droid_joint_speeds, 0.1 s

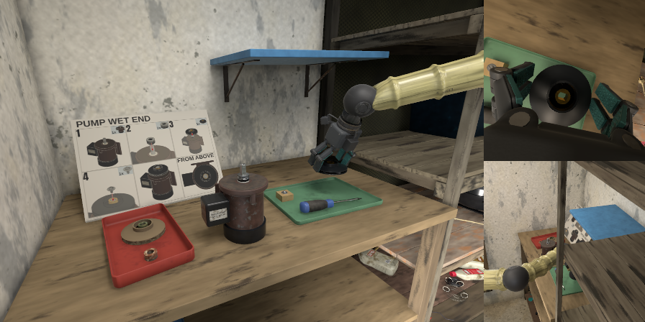R joints 120 48 51 93 86 57 57, 902 -370 97, 45 -9 -89, -20 -98 0, 103. Torso joints 527. Camera 392 316 365, 79 -54 -30, -57 -82 -3

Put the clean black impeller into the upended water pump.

[0.16, -0.13, 0.16, 0.03, 0.10, 0.30, 0.11, 0.17, 0.004]
